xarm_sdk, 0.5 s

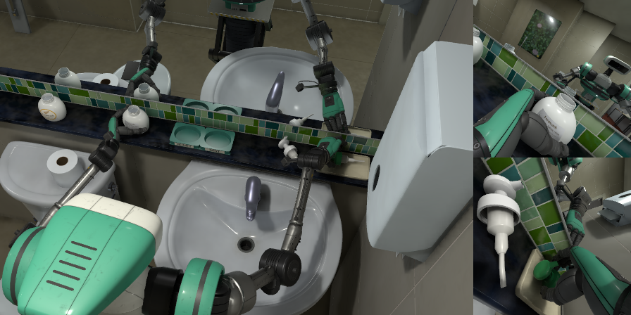R 676 -500 1033, 21 -52 -83, 97 1 24, 43, tips 17 21 125, 22 79 126, 4 80 126, -12 94 122, -27 92 108. L 688 215 1041, 75 -61 -26, -66 -73 -17, 89, tips 15 5 124, 21 -107 124, 4 -93 125, -12 -93 122, -28 -97 106. Base. Camera -324 -346 2310, 58 11 -80, 20 -98 1
right.set_servo_cartesian([675.8, -500.0, 1032.8, 164.1, 30.3, 82.5])
right.set_gripper_position(384)
right.move_thumb(16.8, 20.9, 125.2)
right.move_index(21.5, 78.8, 126.0)
right.move_middle(3.5, 79.7, 126.4)
right.move_ring(-12.5, 94.1, 121.8)
right.move_little(-27.0, 91.9, 108.2)
left.set_servo_cartesian([688.2, 215.0, 1040.9, -147.2, -71.8, -73.6])
left.set_gripper_position(792)
left.move_thumb(15.0, 4.8, 124.0)
left.move_index(21.3, -106.6, 123.9)
left.move_middle(4.2, -92.7, 125.2)
left.move_ring(-12.3, -92.9, 121.5)
left.move_little(-28.1, -97.2, 105.6)
base.move(0.0, 0.0, 0.0)

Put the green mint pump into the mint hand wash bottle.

right.set_gripper_position(93)
right.move_thumb(18.1, 44.1, 121.5)
right.move_index(20.8, 61.9, 125.5)
right.move_middle(3.3, 69.1, 126.8)
right.move_ring(-12.4, 95.1, 121.7)
right.move_little(-27.6, 95.8, 106.3)
left.set_servo_cartesian([688.3, 215.3, 1040.7, -147.2, -71.9, -73.5])
left.set_gripper_position(607)
left.move_thumb(16.1, -24.9, 124.4)
left.move_index(20.7, -92.3, 127.7)
left.move_middle(4.2, -84.4, 124.8)
left.move_ring(-12.3, -93.6, 121.5)
left.move_little(-27.3, -94.3, 107.3)
base.move(-0.1, 0.2, 0.0)
